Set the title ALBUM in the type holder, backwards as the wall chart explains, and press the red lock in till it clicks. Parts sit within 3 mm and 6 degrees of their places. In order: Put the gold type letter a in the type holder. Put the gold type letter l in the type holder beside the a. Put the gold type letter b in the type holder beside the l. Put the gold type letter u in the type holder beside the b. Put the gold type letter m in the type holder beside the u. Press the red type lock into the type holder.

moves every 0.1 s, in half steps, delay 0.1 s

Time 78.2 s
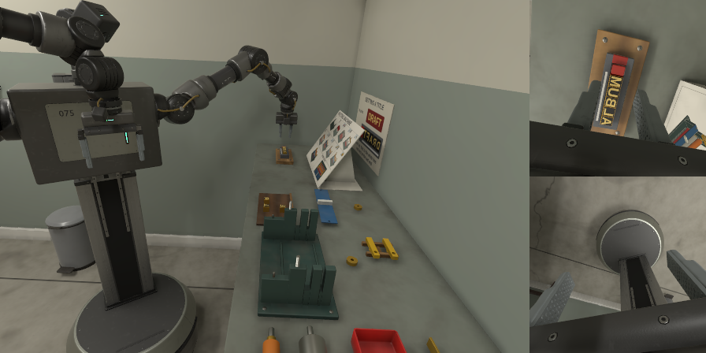C524 R407571419500600500414500449110e359488380 L536601611501598518600500495040e492507554

L499464456
L499482477
hold
hold
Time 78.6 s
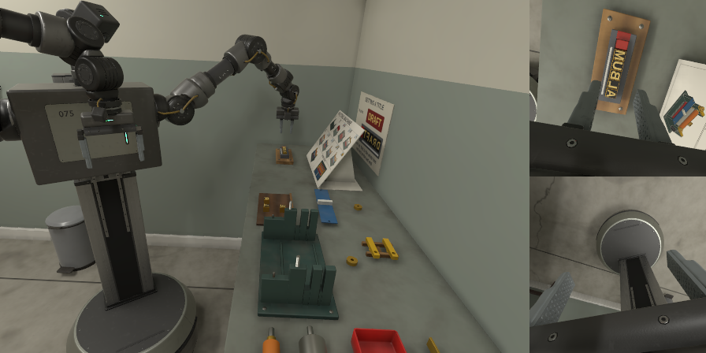C524 R407571419500600500414500449110e359488380 L536595603501598518600500495040e489498548

hold
hold
hold
hold
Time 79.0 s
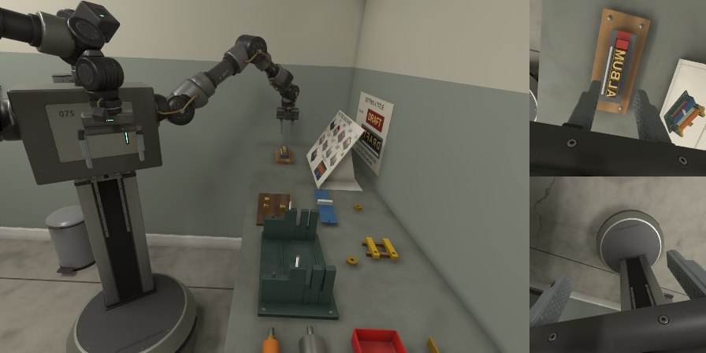C524 R407571419500600500414500449110e359488380 L536595603501598518600500495040e489498548

hold
hold
hold
hold
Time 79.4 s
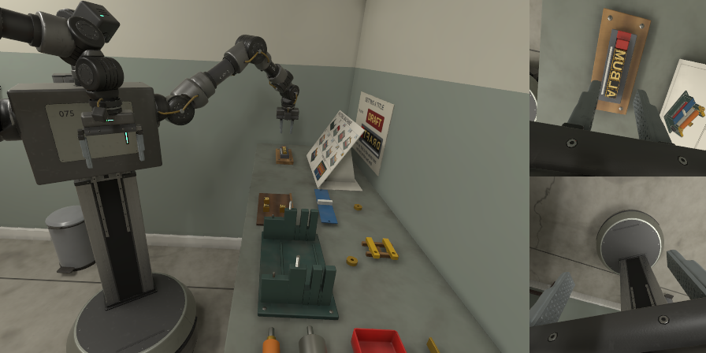C524 R407571419500600500414500449110e359488380 L536595603501598518600500495040e489498548

done
